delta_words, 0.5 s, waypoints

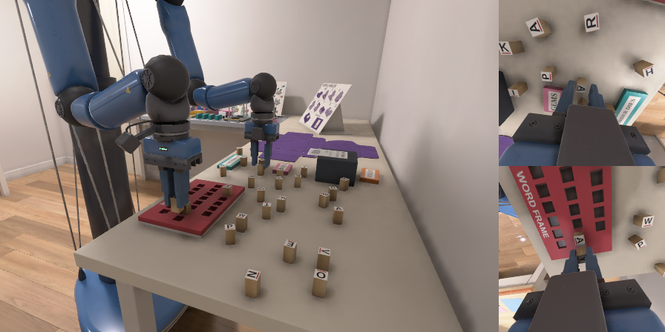R -139 227 457, 0 100 0, 94 0 -35, 17. L 40 246 759, 0 100 0, -94 0 35, 30. Base. Camera 289, 1 32 95, 100 -2 0

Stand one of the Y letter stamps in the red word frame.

R down 25 away 1 tipaway 0 close 17 L down 15 tipaway 0 B500500500
